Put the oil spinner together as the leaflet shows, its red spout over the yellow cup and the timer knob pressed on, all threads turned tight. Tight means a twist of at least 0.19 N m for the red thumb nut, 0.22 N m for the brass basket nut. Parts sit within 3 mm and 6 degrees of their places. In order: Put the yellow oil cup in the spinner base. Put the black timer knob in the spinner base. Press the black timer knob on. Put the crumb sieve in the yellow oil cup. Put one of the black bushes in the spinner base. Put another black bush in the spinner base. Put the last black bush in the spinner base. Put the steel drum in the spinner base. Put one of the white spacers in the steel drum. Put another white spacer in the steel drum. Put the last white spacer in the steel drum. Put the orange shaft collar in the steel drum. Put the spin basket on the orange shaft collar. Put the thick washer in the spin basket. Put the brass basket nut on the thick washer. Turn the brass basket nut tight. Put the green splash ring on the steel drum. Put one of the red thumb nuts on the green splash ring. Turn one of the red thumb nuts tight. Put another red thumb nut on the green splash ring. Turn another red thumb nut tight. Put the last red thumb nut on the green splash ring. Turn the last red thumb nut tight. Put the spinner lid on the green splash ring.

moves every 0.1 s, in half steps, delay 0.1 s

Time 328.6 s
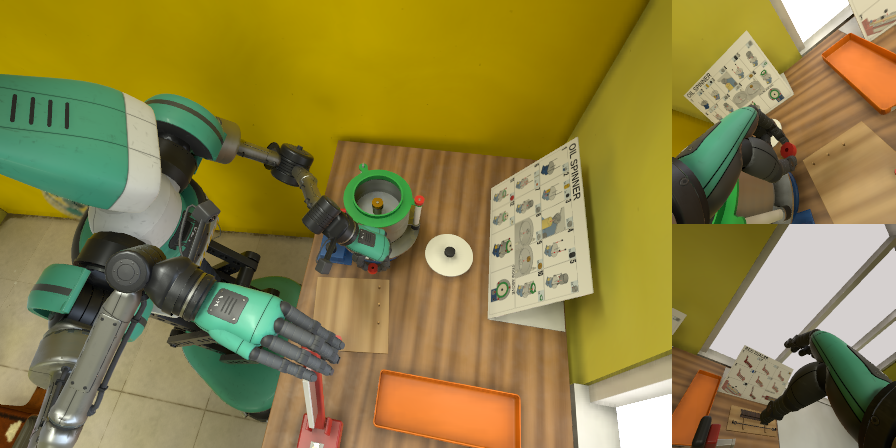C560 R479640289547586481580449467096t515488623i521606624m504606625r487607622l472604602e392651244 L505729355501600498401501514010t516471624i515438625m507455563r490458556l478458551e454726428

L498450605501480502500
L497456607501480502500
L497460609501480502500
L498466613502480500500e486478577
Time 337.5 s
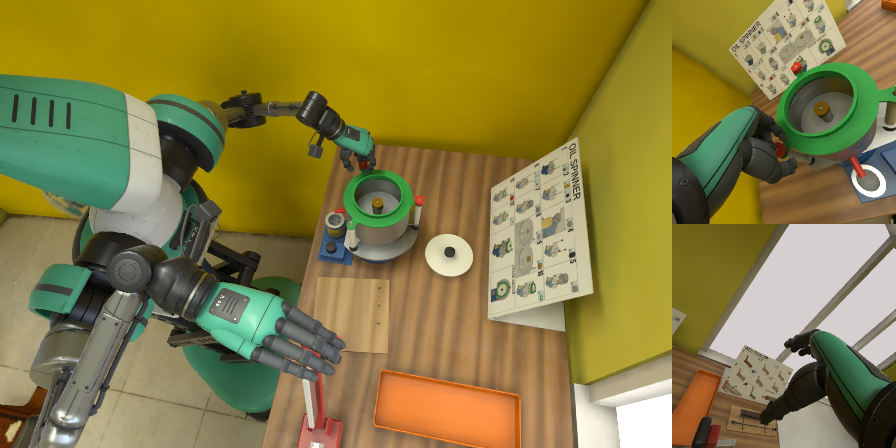C560 R479640288547586481580449467096t515488623i521606624m504606625r487607622l472604602e392651244 L501725421499600500401499511015t515475624i515431625m506457574r490460566l479461559e422719475

L515500545i499498500
L518500550
L500500541t495495499
L460502527t496493499
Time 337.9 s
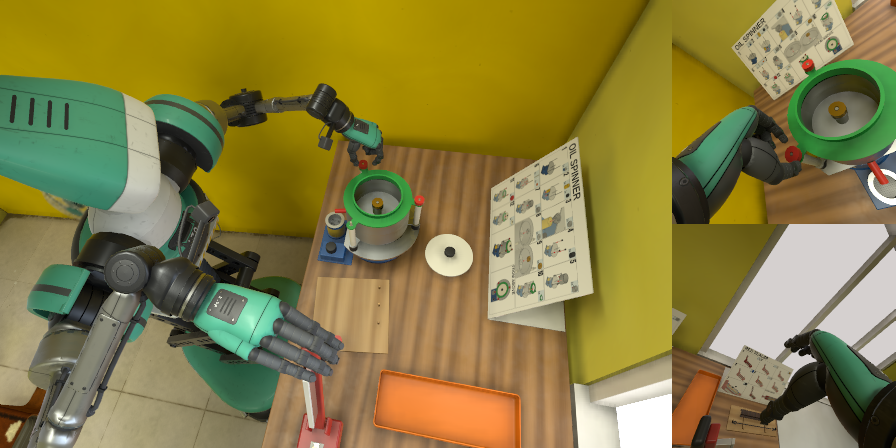C560 R478640288547586481579449467096t515488623i521606624m504606625r487607622l472604602e392651244 L505725428499600499401499511021t518480625i515432625m506457574r490460566l479461559e422719475

L449502499
L468500471t500499500
L487496455t501501500
L484498450
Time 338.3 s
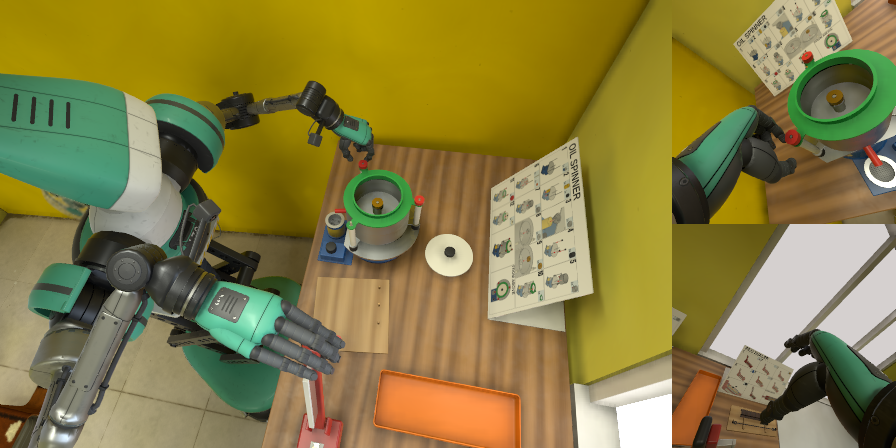C560 R478640289547586481580449467096t515488623i521606624m504606625r487607622l472604602e392651244 L499725429500600499401500511015t514474624i514430625m506457574r490460566l479461559e416721475

L501500457i502509499
L537500470i502513499
L548498500i502510499
L529500530i500502500
